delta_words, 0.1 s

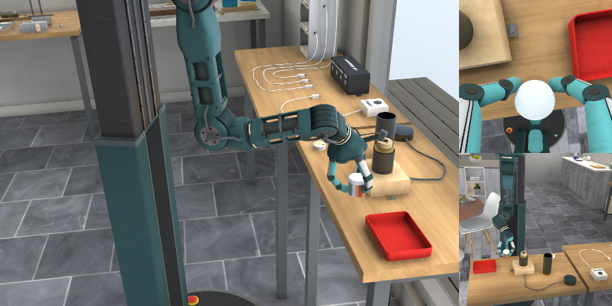R 295 707 1112, 29 96 -2, -53 14 -84, 42, tips 0 -30 151, 24 14 151, -26 15 151. Base. Camera 1579, -2 47 88, 100 5 0

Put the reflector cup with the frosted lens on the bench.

R down 34 close 14t500511496i486492494m515491494 B500500500
